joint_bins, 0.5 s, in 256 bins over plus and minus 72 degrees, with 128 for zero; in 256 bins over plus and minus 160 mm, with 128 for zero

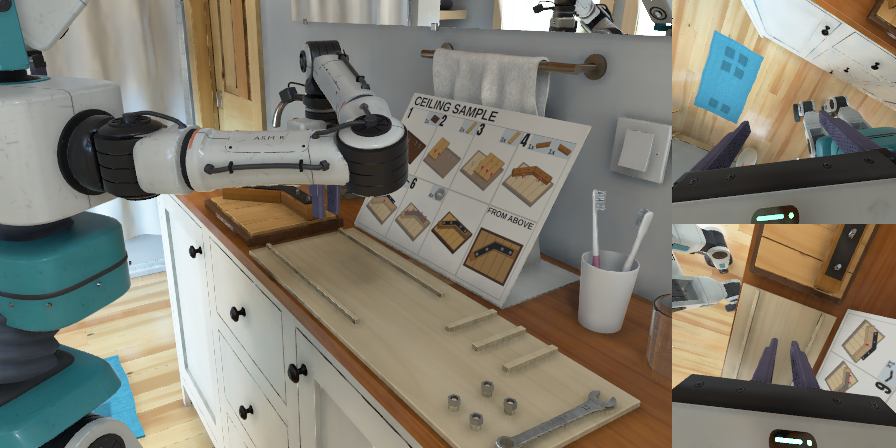R joints 93 76 -74 117 99 -106 -23, 372 -356 95, 1 0 -100, 91 -41 1, 24. L joints 155 68 -115 121 -51 109 -125, 290 300 223, 0 -1 -100, 0 -100 1, 128. Torso joints 343. Base. Camera -497 -796 439, 84 41 -36, 43 -90 -1

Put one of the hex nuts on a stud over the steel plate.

126 170 133 140 132 127 89 48 128 128 128 128 128 128 128 255 128 128 128 128
